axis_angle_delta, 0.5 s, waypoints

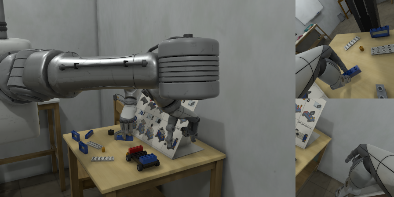R 521 -286 195, 2 9 -100, 99 -14 0, 56, tips 11 2 134, 16 100 136, 7 47 80, -11 43 71. L 583 171 50, 0 0 -100, 67 74 0, 1, tips 16 -37 134, 18 -62 135, 7 -47 76, -11 -44 67. Base. Camera -83 -928 566, 57 78 -25, 81 -59 0

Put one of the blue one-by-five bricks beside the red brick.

right position: 0.0 -0.1 0.0; rotation: 0.92 -0.39 -0.06 0.1; gripper: 5.5; thumb: 0.0 0.0 0.0; middle: 0.0 0.0 0.0; ring: 0.0 0.0 0.0
left position: -3.5 -10.7 4.3; rotation: 0.00 0.05 -1.00 29.0; gripper: 0.0; thumb: 0.5 -4.0 -2.1; index: 0.8 4.0 -2.5; middle: 0.0 0.0 -0.5; ring: 0.0 -0.2 -0.6
base: 0.0 0.0 0.0
